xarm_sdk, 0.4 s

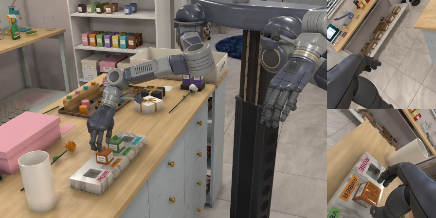R 554 -161 105, 8 -12 -99, 89 45 2, 50, tips 14 13 125, 24 78 125, 6 78 125, -10 43 56, -22 42 51. L 356 401 349, 0 0 -100, -100 0 0, 96, tips 15 12 123, 21 -106 124, 4 -106 125, -13 -107 122, -28 -104 102. Base. Camera 1103 858 737, -58 -71 -40, -77 64 -3
right.set_servo_cartesian([554.4, -161.3, 105.5, 179.0, 8.5, 116.6])
right.set_gripper_position(440)
right.move_thumb(14.1, 13.1, 124.6)
right.move_index(23.8, 77.8, 125.2)
right.move_middle(5.9, 77.8, 124.9)
right.move_ring(-9.7, 42.6, 56.1)
right.move_little(-22.0, 42.0, 51.3)
left.set_servo_cartesian([356.2, 400.9, 348.5, 179.8, -0.1, -90.0])
left.set_gripper_position(850)
left.move_thumb(15.1, 12.0, 123.1)
left.move_index(21.1, -105.7, 124.2)
left.move_middle(4.0, -106.2, 125.3)
left.move_ring(-12.5, -106.9, 121.5)
left.move_little(-28.1, -104.4, 102.2)
base.move(0.0, 0.0, 0.0)

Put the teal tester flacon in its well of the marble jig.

right.set_servo_cartesian([499.9, -242.8, 134.2, 179.2, 7.8, 104.2])
right.set_gripper_position(523)
right.move_thumb(15.2, 9.3, 124.6)
right.move_index(23.7, 83.4, 125.3)
right.move_middle(5.9, 83.6, 124.8)
right.move_ring(-10.2, 41.8, 62.9)
right.move_little(-21.4, 39.6, 57.1)
left.set_servo_cartesian([355.9, 400.8, 349.4, 179.9, -0.1, -90.1])
base.move(0.0, -0.1, 0.0)
